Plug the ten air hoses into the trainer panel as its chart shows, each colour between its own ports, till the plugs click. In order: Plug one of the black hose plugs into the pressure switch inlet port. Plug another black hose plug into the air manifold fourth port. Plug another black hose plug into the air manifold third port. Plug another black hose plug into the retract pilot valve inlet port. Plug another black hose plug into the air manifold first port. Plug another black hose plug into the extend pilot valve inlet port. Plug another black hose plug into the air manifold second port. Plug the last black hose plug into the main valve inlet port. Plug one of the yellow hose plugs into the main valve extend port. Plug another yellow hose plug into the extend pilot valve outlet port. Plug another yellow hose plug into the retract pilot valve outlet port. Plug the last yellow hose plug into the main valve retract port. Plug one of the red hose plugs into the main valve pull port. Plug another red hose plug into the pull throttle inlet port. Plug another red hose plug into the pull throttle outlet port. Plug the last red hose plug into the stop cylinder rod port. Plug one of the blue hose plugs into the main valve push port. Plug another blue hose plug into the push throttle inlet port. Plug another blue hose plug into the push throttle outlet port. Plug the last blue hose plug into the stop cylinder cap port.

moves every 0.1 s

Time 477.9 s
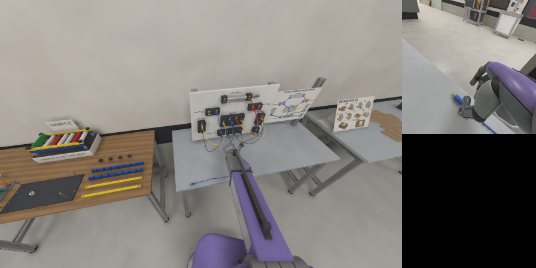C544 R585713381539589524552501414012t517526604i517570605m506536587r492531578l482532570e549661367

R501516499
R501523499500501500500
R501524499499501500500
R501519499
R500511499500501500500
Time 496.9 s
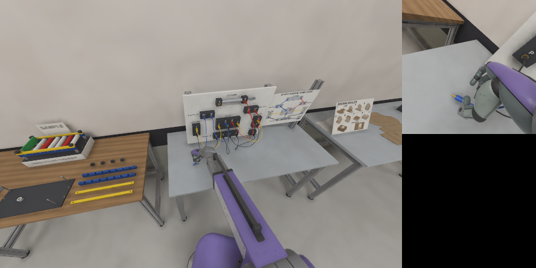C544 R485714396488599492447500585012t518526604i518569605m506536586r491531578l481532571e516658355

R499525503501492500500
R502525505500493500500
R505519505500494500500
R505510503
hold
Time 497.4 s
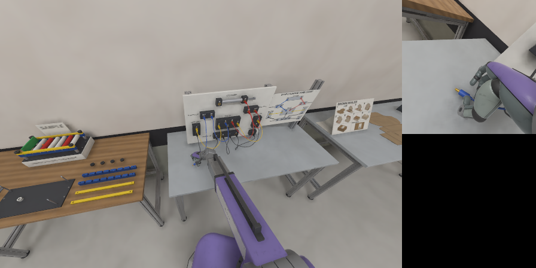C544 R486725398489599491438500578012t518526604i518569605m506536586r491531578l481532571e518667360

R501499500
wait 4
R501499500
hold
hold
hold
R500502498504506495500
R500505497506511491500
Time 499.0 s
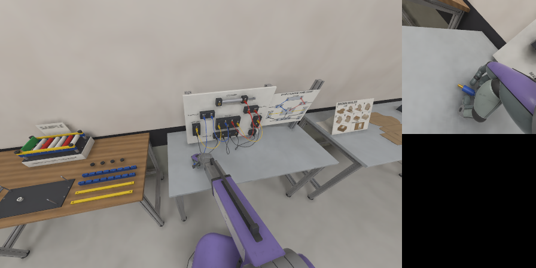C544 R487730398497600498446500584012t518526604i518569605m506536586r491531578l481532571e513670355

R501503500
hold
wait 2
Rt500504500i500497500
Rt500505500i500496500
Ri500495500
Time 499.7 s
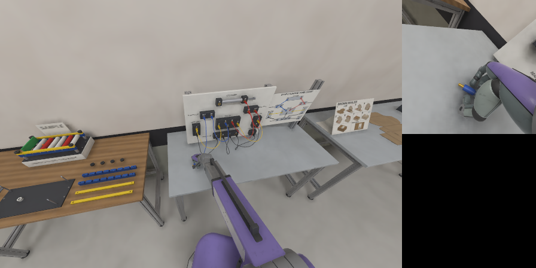C544 R487731398497600498446500584008t518529604i518567605m506536586r491531578l481532571e513671355

Rt500503500i501495500
Ri501495499
Ri501495499
Rt500502500i501495499
Rt500503500i500495499
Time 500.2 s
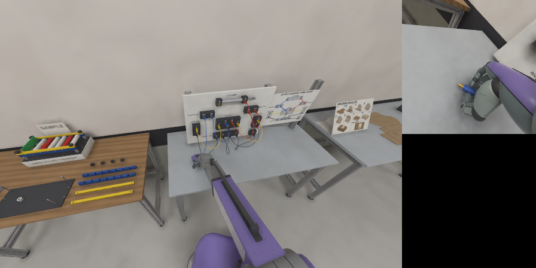C544 R487731398497600498446500584001t518532604i519560604m506536587r491531578l481532571e513671355

Rt500502500i500499500
Rt500502498i500497498m500500499r500500499l501500499
Rt501506496i501494496m500498496r500499496l502499496
Rt501508495i502492494
Rt501509496i502491495m500498496r500499496l502499496
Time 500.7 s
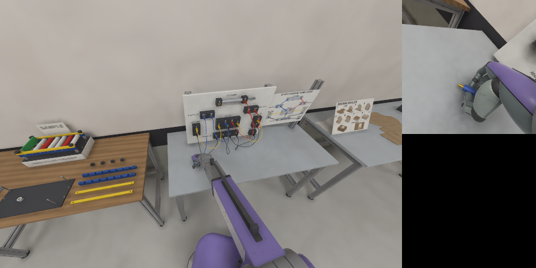C544 R487731398497600498446500584000t518535603i519558603m506535584r492531576l483531567e513671355

Ri502491495m500498496r500499496l502500496
Rm500498496r500499496l501499496
Ri501490495m501499496r500499496l501499496
Rt501508495m501499496r500499496l501499496
R500498499m500499496r500499496
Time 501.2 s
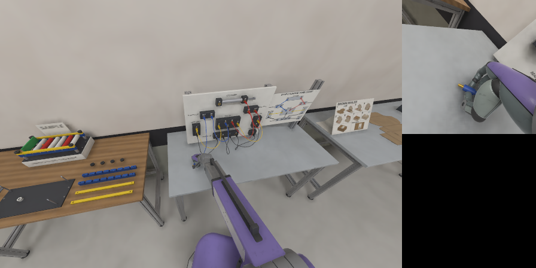C544 R487731398497600498446500584000t518535604i519558604m507533578r492529570l484530561e513671355

R500492499i502490494m500499496r500499496
R501484499500501500500m500499496r500499496l500501499
R502473497499505500500
R503465494498510501500m500500497r500500496l500501499
R506458487498515502500
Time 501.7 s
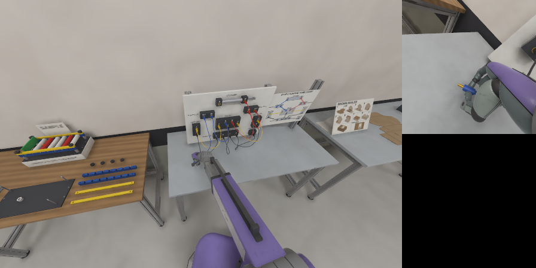C544 R487722397496600497452500588000t518535604i519559604m507531572r492528566l483531558e513663353

R510455479497519503500
R513454473497521503500m500501498r500500497
R515456470497521503500
R515458473498521503500
R514459478497521503500
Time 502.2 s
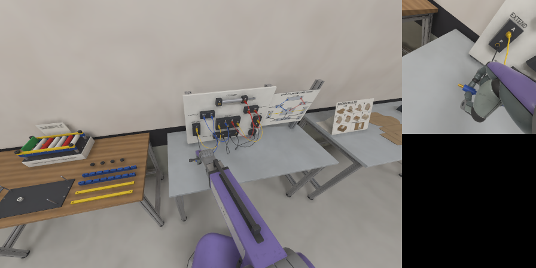C544 R493701385490599496484503599000t518535604i519559604m507532570r492528564l483531557e514645337

R513458490497521503500
R513456502498521503500
R517453509498521504500
R522451511499521504500
R528451510499521504500
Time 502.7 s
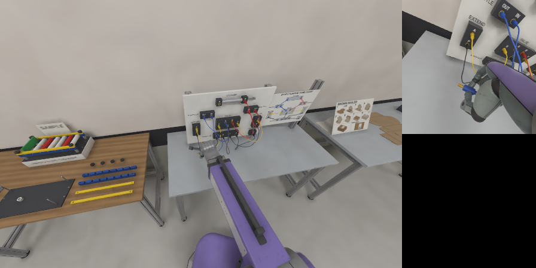C544 R500679385482598497519506598000t518536604i519559604m507532569r492528564l483531557e516627335

R530454508499521504500
R531458508499521504500
R529461510500521504500
R527464519500521503500
R524466529500521503500
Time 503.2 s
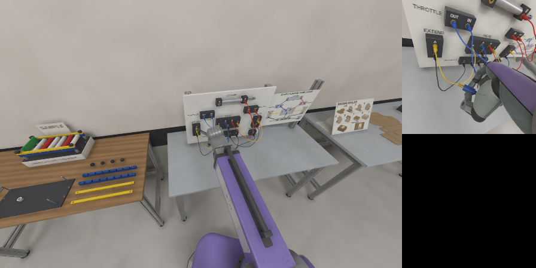C544 R513659391475597504552509585000t518536604i519559604m507532569r492528564l483531557e521611339

R522467537501521504500
R521467539501521504500
R520468539502521504500
R520469539502521503500
R520469539502521503500
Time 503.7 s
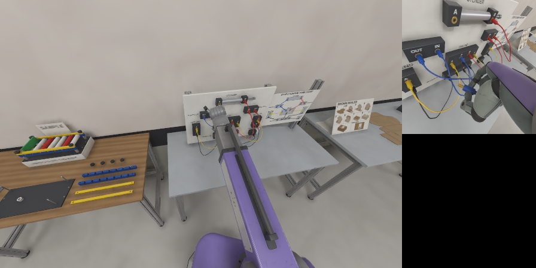C544 R523643410472595515578513562000t518536604i519559604m507532569r492528564l483531557e523598358

R520469539502521503500
R519470541503521503500
R517473541503520503500
R511480539503518503500
R506488535503515502500
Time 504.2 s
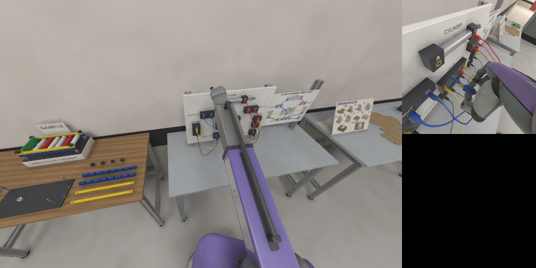C544 R531630431474592528593516533000t518536604i519559604m507532569r492528564l483531557e523586380

R501495529502511501500
R498499521
R499500511501502500500
hold
hold
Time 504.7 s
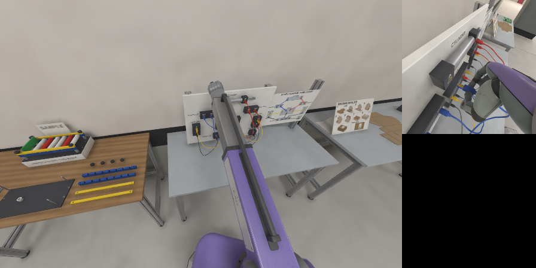C544 R530629441476592532596517523000t518536604i519559604m507532569r492528564l483531557e521586390

hold
R500499499
R500499500
R500499505501500500500
R499499510
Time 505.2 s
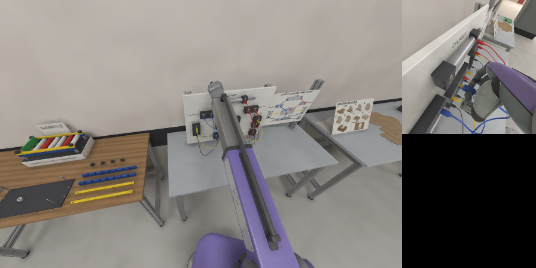C544 R530629442476591533596516523000t518536604i519559604m507532569r492528564l483531557e520586391

R499499510
R499499507
R500498504
R500498503
R500498503
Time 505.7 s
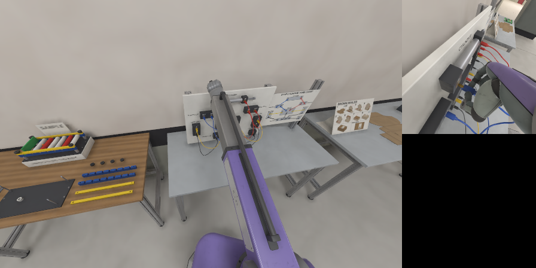C544 R529629446476591533596516523000t518536604i519559604m507532569r492528564l483531557e520586395

R500499502
R500499502
hold
R500499501
hold
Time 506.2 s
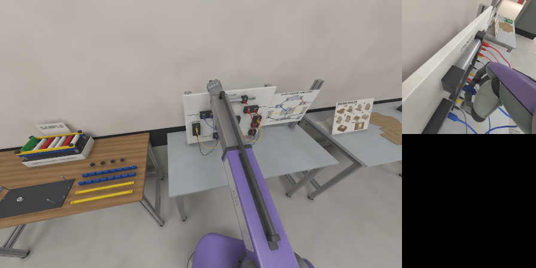C544 R529629447476591533596516523000t518536604i519559604m507532569r492528564l483531557e519586396

R501499500
hold
hold
Rt501512493i503486491m500500501r499501499
R500499501t502515491i504484489
R500499502
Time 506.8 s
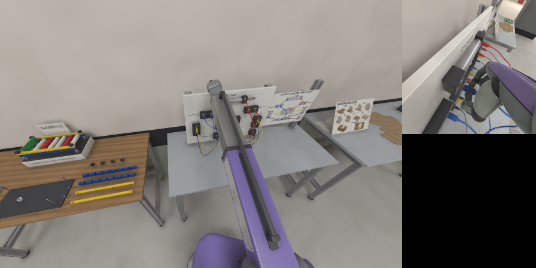C544 R529629447476591533596516523000t517536604i519558604m507532570r492529565l483531557e519586396

R499499503r500500498
R499499504
R498499505
R498499506
R498499507
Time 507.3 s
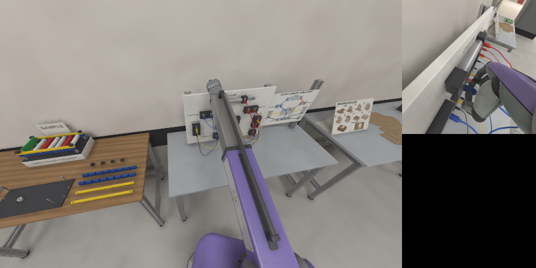C544 R529629449477591533596516523000t517536604i519558604m507532570r492529564l483531557e519586399

R498500507
R498500507
R498499505
R498499505
hold
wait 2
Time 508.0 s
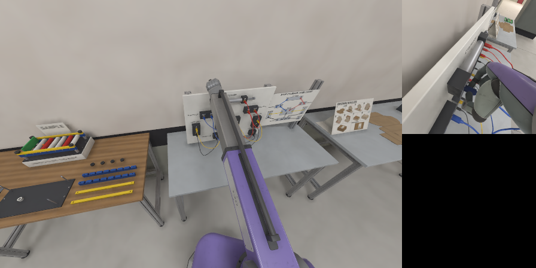C544 R532632449477591534596516521000t516536604i519559604m507532570r492529564l483531557e521588399

R499499501
R500499498
R501499497
R501499496
R501498496
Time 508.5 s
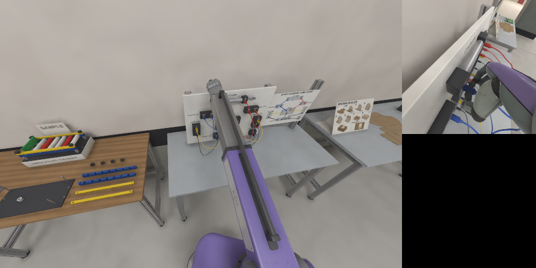C544 R529629449476591533596516523000t518536604i519558604m507532570r492529564l483531557e519586398

hold
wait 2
R501498498t500514491i503485490
R500498499t500506496i501493496r500500499l501500500
Rt500499500i500501500r500500499l501500500
R500499500r499500500l500500501
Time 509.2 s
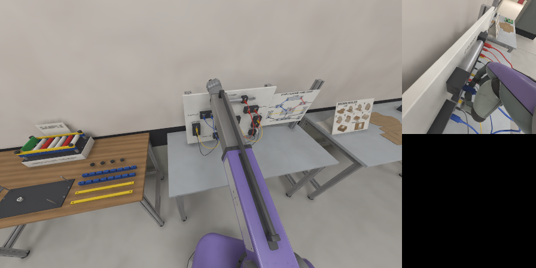C544 R529629449476591533596516523000t518536604i519560605m507532570r492529564l483531556e519585398

R501499500r499500500l500500501
Rt500499500i500500499r500500499
R501498499t501498500i500501500r500500499
R501497498t500494501i499506501m500500503r500500502l500500502
R502494496t499490500i499510501m500502506r500501505
R504490492t500493501i499508501m499502509r500501505l500501508
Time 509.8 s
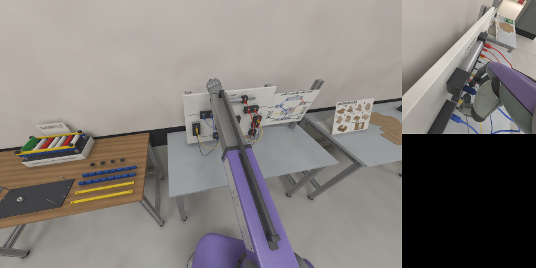C544 R529629449476591533596516524006t518529605i518566605m507533573r492529567l482531558e519585398

R506485487t499497499i499503500m499502509l500500505
R507480482m499502508r499502508l500501508
R509478473t500501499m500501503l500501506
R511479466m500501503r499501506l500501506
R511483463m500501503r500501502
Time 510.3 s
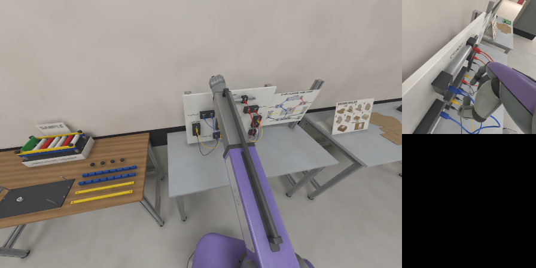C544 R532620439476591533596516524012t517526604i517570606m506535583r491531577l482532568e522578388

R509489467l500501502
R506494479m500501503
hold
Rl500500501
hold
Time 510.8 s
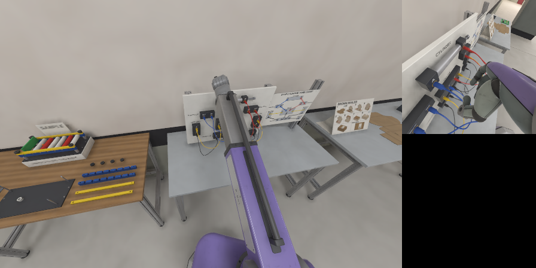C544 R534617431476591533596516524012t518526604i517570606m506536587r491532578l482532570e524576380

hold
hold
hold
R502499498
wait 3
R504497489501496499500
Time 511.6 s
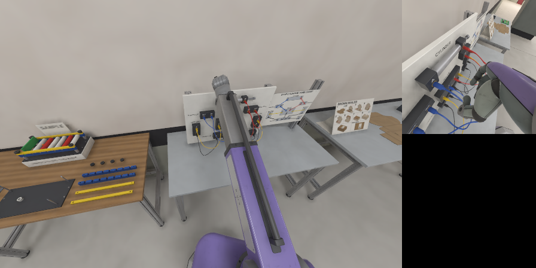C544 R535618430476591533596516524012t518526604i517570606m506536587r491532578l482532570e524576380

R507495479502493498500
R515493468503488497500
R521491463504485497500
R527491459504483497500
R530492458504483497500
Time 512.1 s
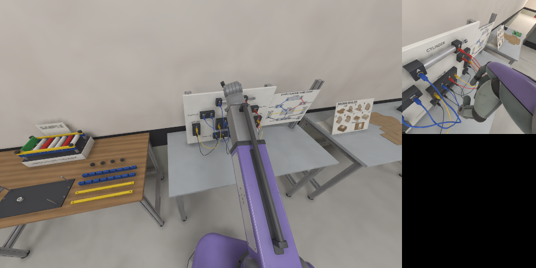C544 R544614415473591532588510546012t518526604i517570606m506536587r491532578l482532570e534576362

R531492458505482497500
R532492458505482497500
R530492461505483498500
R527493465504485498500
R522494472503488499500
